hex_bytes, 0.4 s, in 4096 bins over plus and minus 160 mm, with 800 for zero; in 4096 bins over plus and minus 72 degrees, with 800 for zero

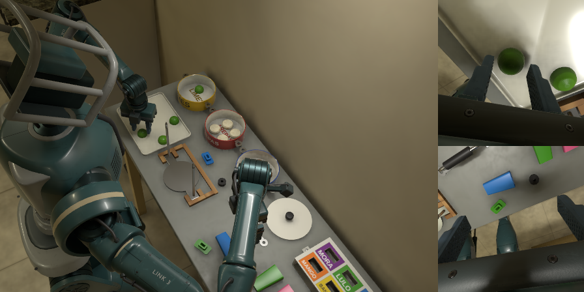R 107 968 502, 1 100 0, 33 0 -94, 110. L -223 1180 958, 0 100 0, 97 0 -23, 43. Base. Camera 1214, 3 80 60, 100 -4 0

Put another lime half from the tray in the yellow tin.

8008008008008008000007F88088678008008009C5800800800
